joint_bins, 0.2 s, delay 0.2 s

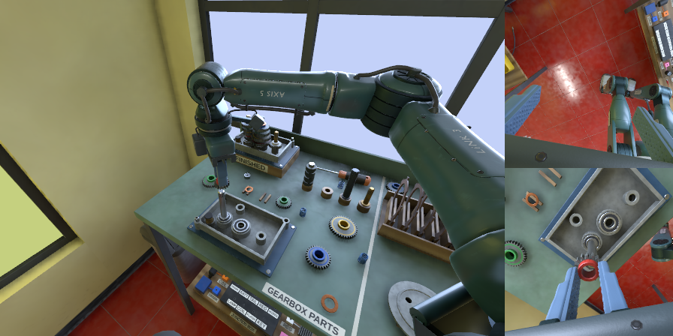R joints 99 26 -92 88 -83 92 -30, 494 -91 172, 1 -1 -100, -100 -3 -1, 23. L joints 144 82 -117 120 111 -110 40, 320 368 270, -1 0 -100, 0 -100 0, 110. Torso joints 371. Base. Head -20 38. Camera 110 -29 492, 74 -27 -61, -34 -94 0

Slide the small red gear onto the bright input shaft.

125 128 126 129 125 125 128 0 128 128 128 128 128 128 128 255 128 128 128 128 128 128
